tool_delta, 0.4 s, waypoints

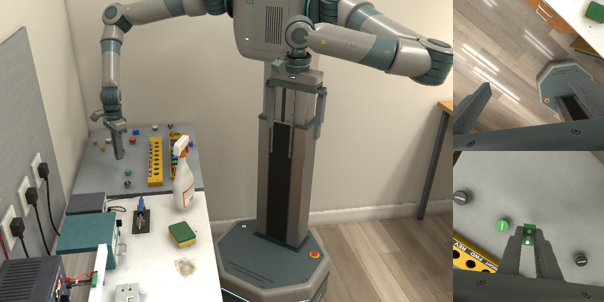R -461 867 1581, -1 100 0, -61 0 79, 19. L 175 505 1058, 0 100 0, -83 0 55, 128. Base. Camera 948, -1 48 88, 100 1 0

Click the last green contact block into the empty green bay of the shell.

R336509498501499535481 L500500500500500500500
